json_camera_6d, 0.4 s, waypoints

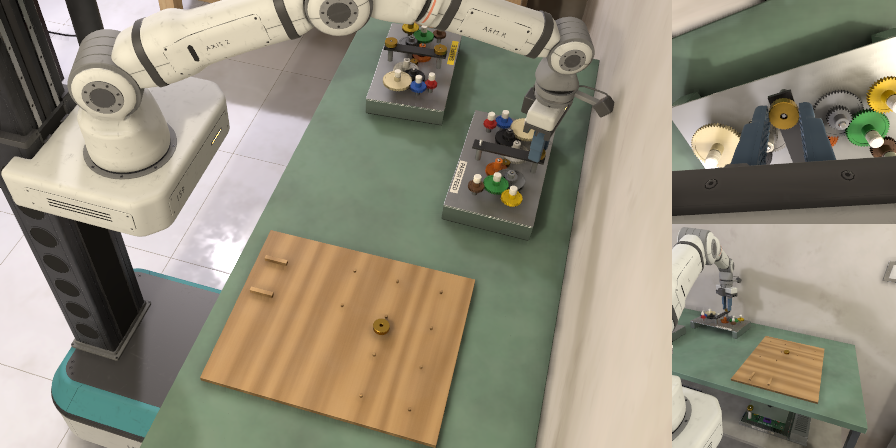R 365 -135 1357, 0 65 76, -53 65 -55, 25. Base. Camera 1893, 0 -65 -76
{"arm": {"position": [0.365, -0.135, 1.357], "rotation": [0.849, 0.401, -0.343, -0.528, 0.649, -0.548], "gripper": 0.025}, "base": [0.000, 0.000, 0.000]}

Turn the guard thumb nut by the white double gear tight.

{"arm": {"position": [0.365, -0.134, 1.359], "rotation": [0.142, 0.754, -0.642, -0.990, 0.110, -0.090], "gripper": 0.019}, "base": [0.000, 0.000, 0.000]}
